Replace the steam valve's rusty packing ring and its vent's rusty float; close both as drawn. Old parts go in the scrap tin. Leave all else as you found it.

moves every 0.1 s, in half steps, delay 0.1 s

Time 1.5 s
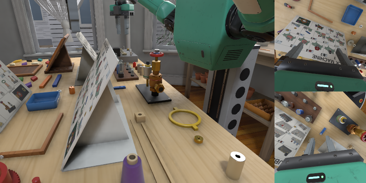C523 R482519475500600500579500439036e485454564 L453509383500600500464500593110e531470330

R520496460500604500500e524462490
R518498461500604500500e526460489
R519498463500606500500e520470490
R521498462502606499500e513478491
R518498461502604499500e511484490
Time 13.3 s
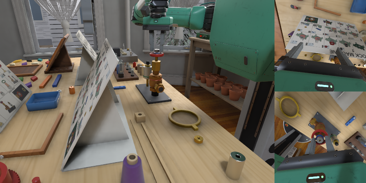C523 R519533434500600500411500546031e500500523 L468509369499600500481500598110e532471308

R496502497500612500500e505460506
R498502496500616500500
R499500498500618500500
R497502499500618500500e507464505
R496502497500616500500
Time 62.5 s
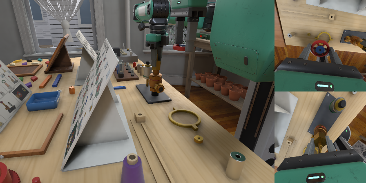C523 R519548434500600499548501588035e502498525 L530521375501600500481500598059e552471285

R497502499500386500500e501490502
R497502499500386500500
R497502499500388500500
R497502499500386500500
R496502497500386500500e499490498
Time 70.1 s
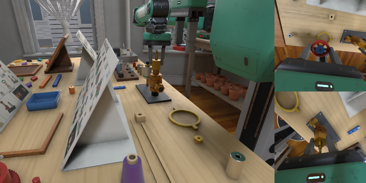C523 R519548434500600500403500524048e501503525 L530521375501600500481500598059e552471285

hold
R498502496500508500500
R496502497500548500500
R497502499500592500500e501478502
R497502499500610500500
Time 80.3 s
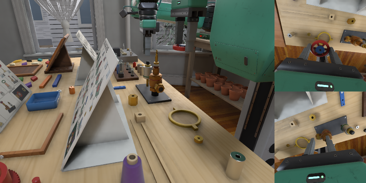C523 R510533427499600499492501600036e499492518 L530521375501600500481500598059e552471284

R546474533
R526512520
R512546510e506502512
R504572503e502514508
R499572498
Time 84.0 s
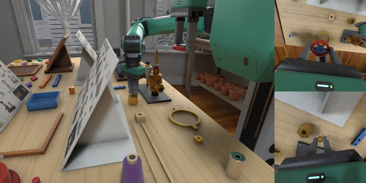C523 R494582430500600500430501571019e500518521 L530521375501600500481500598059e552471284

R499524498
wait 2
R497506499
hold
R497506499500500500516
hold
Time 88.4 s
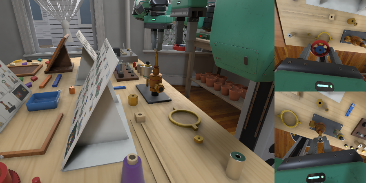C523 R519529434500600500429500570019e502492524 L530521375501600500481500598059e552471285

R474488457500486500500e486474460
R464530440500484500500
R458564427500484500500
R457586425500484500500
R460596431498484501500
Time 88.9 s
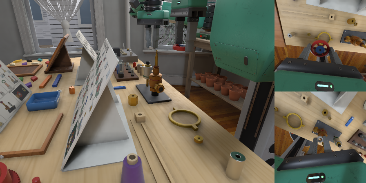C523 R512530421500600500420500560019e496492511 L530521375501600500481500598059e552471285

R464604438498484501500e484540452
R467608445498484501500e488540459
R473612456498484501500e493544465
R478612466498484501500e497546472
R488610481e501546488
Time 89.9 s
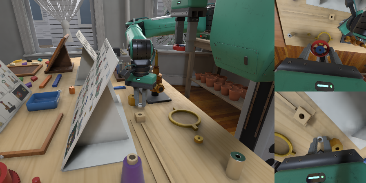C523 R502582403500600500410500543019e493520495 L530521375501600500481500598059e552471284

R497514499
hold
hold
R498506501500500500516
hold
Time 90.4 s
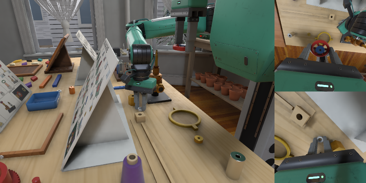C523 R502585403500600500410500543019e493521494 L530521375501600500481500598059e552471284

hold
R497502499
R497488499
R497462499
R497434499
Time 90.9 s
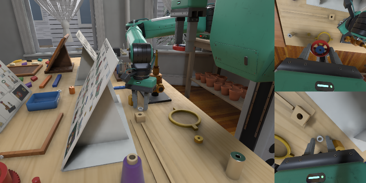C523 R502583403499600500410500543035e493521495 L530521375501600500481500598059e552471285

R497410499
R502400508
R513398525
R523402544
R532408562
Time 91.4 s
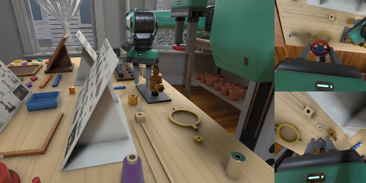C523 R504556407499600499410499543035e492508498 L530521374501600500481500598059e552471284

R538416573
R543422579
R543430579
R540442574e532450567
R529468557e527462553
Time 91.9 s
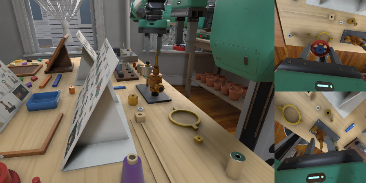C523 R516534427499600499410499543035e498496516 L530521375501600500481500598059e552471284

R516502532e516484532
R505538513e507504519
R498572501e501524506
R499580498e499530503
R499562498e500516504
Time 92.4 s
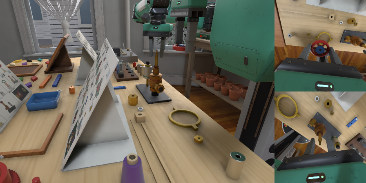C523 R519542434499600500410500543035e501498525 L530521375501600500481500598059e552471284

R497540499e501508502
R497526499e501502502
R496516497
R496510497
R499506498499500498465
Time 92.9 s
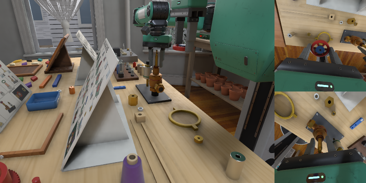C523 R519550434499600500410500543035e501503525 L530521375501600500481500598059e552471285

hold
hold
hold
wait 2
R496478497
R496452497
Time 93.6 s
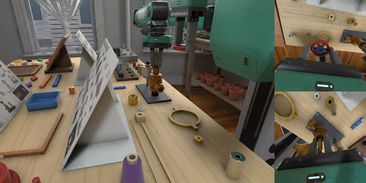C523 R519550434500600499410500543021e502504525 L530521375501600500481500598059e552471285

R497436499
R497426499
R495420498502510499500e503434492
R490416498504526498500e504428491
R469412496506548495500e507424487
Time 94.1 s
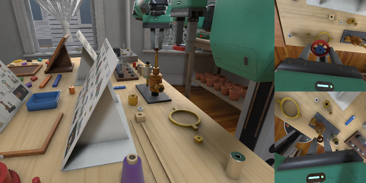C523 R519529434500600500413500548021e501494524 L530521375501600500481500598059e552471285

R442412492510568493500e513408486
R417426487509576491500e517410489
R398446485506576490500e513434486
R387464482503576489500e504460482
R382478480503578489500e498476479
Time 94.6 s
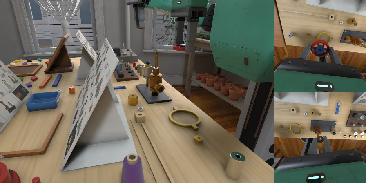C523 R499509432511599504461501592021e503476519 L530521375500600500481500598059e552471285

R379492479502576490500e497480477
R376502478500576491500e495488478
R375510476500578491500e494492476
R375520476497578490500e494494476
R375528476495576491500
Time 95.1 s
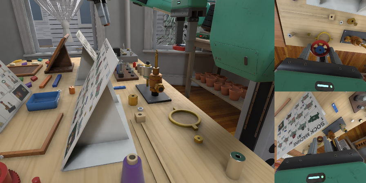C523 R466507426521597492535500594021e499475508 L530521375500600500481500598059e552471285

R374534475494576492500
R374542475492578493500
R375550476491578496500
R375558476489578497500
R375564476489578497500
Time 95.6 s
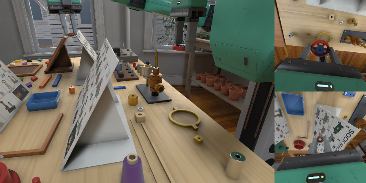C523 R434516420515594470589500546021e493482492 L530521375501600500481500598059e552471285

R378574477488578499500
R383584479490578503500
R394596482488578504500
R405604486489578505500
R419612492489578505500
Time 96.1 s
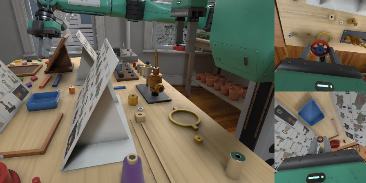C523 R406538415488590458596500473021e491494479 L530521375501600500481500598059e552471285

R438612494490578507500
R457596500491578509500
R474572502491572509500
R487542500495542507500
R493518499499514503500
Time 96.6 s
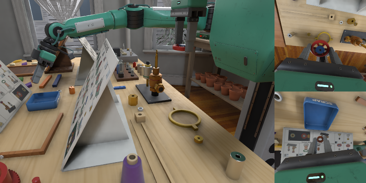C523 R395560415456585470556500417021e490503482 L530521375501600500481500598059e552471284

hold
hold
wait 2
R490504498
R490506498
hold
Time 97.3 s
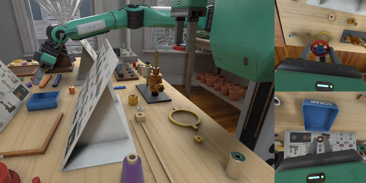C523 R395561415455584471554500416021e490503483 L530521375501600500481500598059e552471285

hold
hold
R493518499
R493540499502500499500
R490566498
R490582498
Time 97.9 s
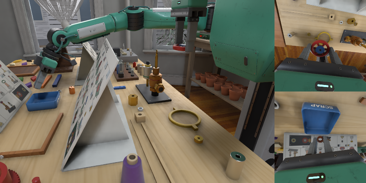C523 R395567415455585471554500416021e490505483 L530521375500600500481500598059e552471285

R490576498
R490556498
R489536497
R488522499
R490514498
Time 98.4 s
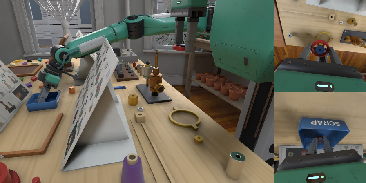C523 R395582415455585471554500416021e491515479 L530521375501600500481500598059e552471285

hold
hold
R490508498501500497510
R490508498501500497509
R487504497500500500500
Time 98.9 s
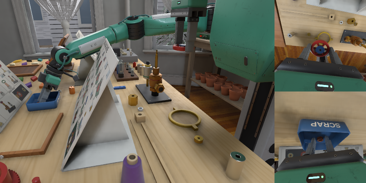C523 R396583415456585471554500416031e491515479 L530521375501600500481500598059e552471284

hold
R488498499
R488478499502504499500
R489454501502510499500
R490434503502526495500
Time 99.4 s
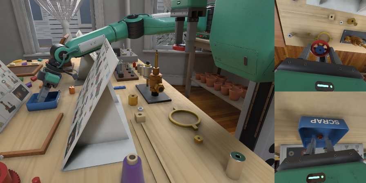C523 R395579415455585473552500415030e491514479 L530521375501600500481500598059e552471285

R490424507504544491506
R493436522504552491500
R495456547503552489500e505412531
R499470581503552487500e506422555
R503480606501554488500e509430579
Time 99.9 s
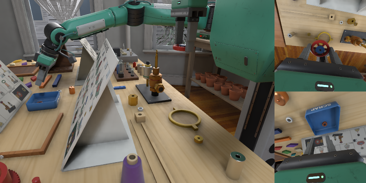C523 R396562424455589494512500401036e490499478 L530521374501600500481500598059e552471284

R503494615501554488500
R504508608500552487500
R502522578498552487500
R499530546497548490500
R495520516499530494500
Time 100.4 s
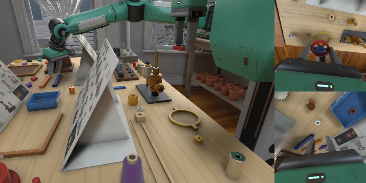C523 R399563451467593513462500407036e491494488 L530521375501600500481500598059e552471284

R492508502
hold
hold
hold
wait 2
R490502498
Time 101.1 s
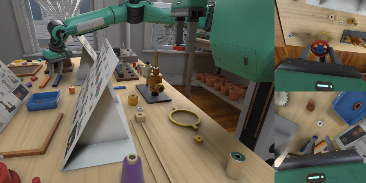C523 R399564452470594516454500411036e491496486 L530521375501600500481500598059e552471285

hold
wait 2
R493514490500520500500
R496528484501536502500
R495554487503524501500
R491572496502508499500
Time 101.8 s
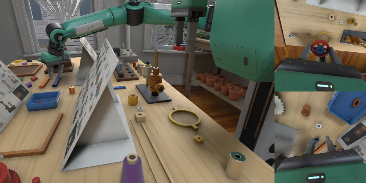C523 R400568450472594520441500419036e490498482 L530521375501600500481500598059e552471285

R490574498
R488562499
R489544497
R489530497
R487524497
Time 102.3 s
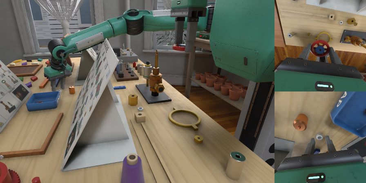C523 R400584450473594521440500420036e490509477 L530521375501600500481500598059e552471285

R488522499
R488518499
R488518499500500500500
hold
hold
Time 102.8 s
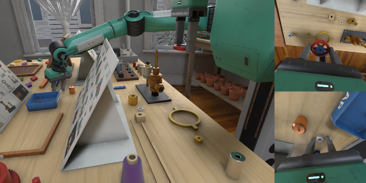C523 R400585450472594521440500420036e490510477 L531521375500600500481500598059e552471285

R488512499
R488506499
R488504499
R488502499
hold
R487500497
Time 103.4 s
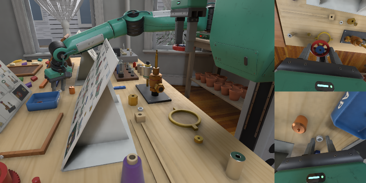C523 R400585450472594521440500420036e490510477 L530521375501600500481500598059e552471284

R489500497
hold
hold
R488504499
R488504499500500500464
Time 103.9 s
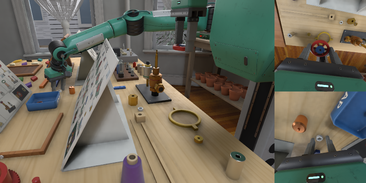C523 R400584450472594521440500420036e490509477 L530521375501600500481500598059e552471285

hold
hold
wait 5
R492504497
hold
hold
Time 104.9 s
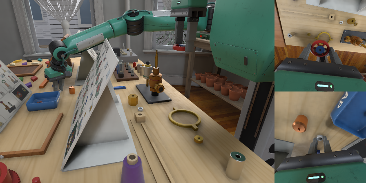C523 R400584450472594521440500420019e490509478 L530521375501600500481500598059e552471285

hold
R488478499
R490446498
R493416499
R496400500e506394551
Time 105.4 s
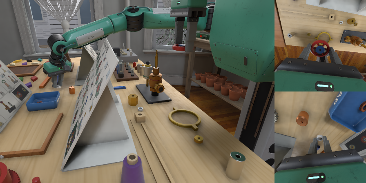C523 R400576450472594521440500420019e490505480 L530521375501600500481500598059e552471284

R501388497
R513386495501500497500
R531386495
R547392491
R563400490
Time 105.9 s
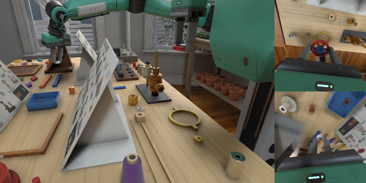C523 R407544449472594521440500420019e492484487 L530521375501600500481500598059e552471285

R575410488
R586420487
R595430487e555410573
R601438486e557416567
R606444484e558426565
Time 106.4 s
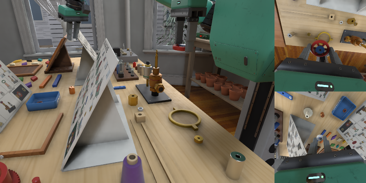C523 R431520446472594521440500420019e501463501 L530521375501600500481500598059e552471284

R609454484e558436560
R613460483e557442554
R615468483e557446549
R618476484e556448543
R620484483e553452538
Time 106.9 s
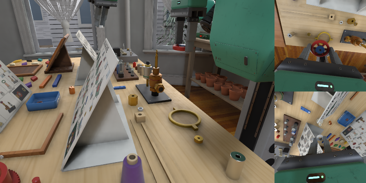C523 R463508442472594521440500420019e512450512 L530521375501600500481500598059e552471284

R621490481e551456530
R621500483e548460523
R621510483e544460516
R617524483e537462506
R613540483e529466494
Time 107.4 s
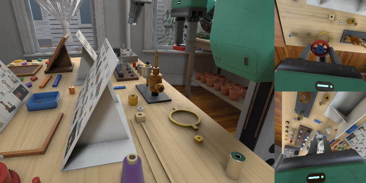C523 R497506438472594521440500420019e521441516 L530521375501600500481500598059e552471284

R598564485e519472484
R577580487
R546576492
R518560495
R504534498
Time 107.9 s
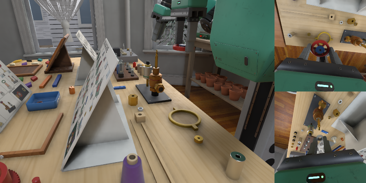C523 R518524435472594521440500420019e520439509 L530521375501600500481500598059e552471285

R501512497
hold
hold
hold
hold
hold
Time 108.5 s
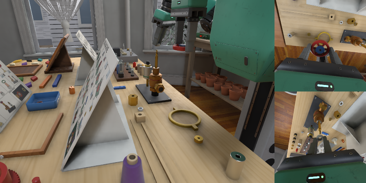C523 R519526435473594521440500420019e518440507 L530521375501600500481500598059e552471285

R496500497
hold
hold
hold
R497526499
R496548497
